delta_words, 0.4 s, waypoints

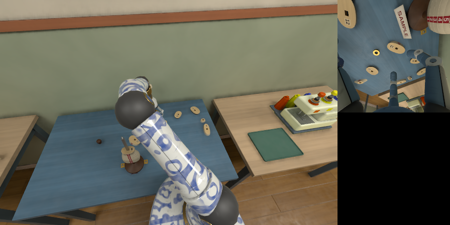R -92 653 552, 13 98 12, 70 -18 69, 114, tips 0 -111 127, 36 21 147, -36 20 147. Base. Camera 802, 0 76 66, 100 0 0

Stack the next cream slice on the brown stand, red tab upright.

R right 114 down 48 away 77 tipnear 6 ccw 15 tipleft 5 open 1t500500500i500499501m500500500 B500500500
